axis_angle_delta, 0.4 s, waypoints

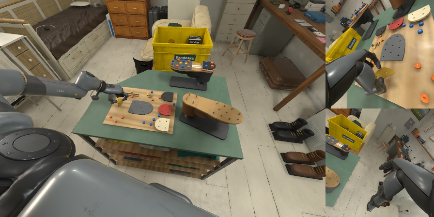R 505 -335 1282, 0 0 -100, 100 0 0, 96, tips 17 -13 122, 29 106 123, 6 107 125, -18 107 121. L 495 452 783, 0 1 -100, -78 63 0, 15, tips 18 -24 108, 26 -66 109, 6 -45 65, -13 -42 58. Base. Head 21 53. Camera 119 27 1366, 57 22 -79, 36 -93 0

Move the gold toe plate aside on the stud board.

right position: 0.0 0.0 0.0
left position: -2.3 -2.9 0.5; rotation: -0.02 -0.01 1.00 17.2; gripper: 0.0; thumb: 0.1 -0.3 -0.1; index: 0.0 0.5 -0.2; middle: 0.0 0.0 0.0; ring: 0.0 0.0 0.0
base: 0.0 0.0 0.0
